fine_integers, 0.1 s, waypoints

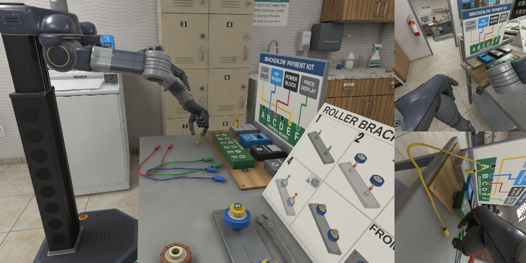R 539 -171 49, -24 -66 -71, 94 -34 0, 13, tips 15 27 124, 15 66 125, 6 44 74, -10 40 66, -21 39 60. L 491 115 180, -8 -46 -88, -98 17 0, 72, tips 15 12 123, 15 -106 124, 6 -44 75, -10 -40 66, -21 -39 60. Base. Camera 339 -1152 426, 18 92 -35, 98 -20 0
53882,-17139,4941,21003,14650,-8561,1258,1511,2717,12423,1507,6599,12533,649,4351,7429,-1010,4007,6617,-2132,3869,5968,49149,11518,17955,17575,-20957,4357,7193,1510,1226,12300,1537,-10555,12376,599,-4379,7459,-976,-3989,6610,-2147,-3903,5989,0,0,0

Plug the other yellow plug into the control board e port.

53860,-17073,3824,20839,14576,-8695,1183,1514,2695,12426,1462,6589,12539,564,4350,7397,-1014,4006,6664,-2072,3862,5909,49090,11424,17935,17582,-20962,4348,7081,1501,1195,12310,1561,-10563,12422,586,-4312,7539,-978,-3994,6592,-2131,-3904,5986,43,-73,-4
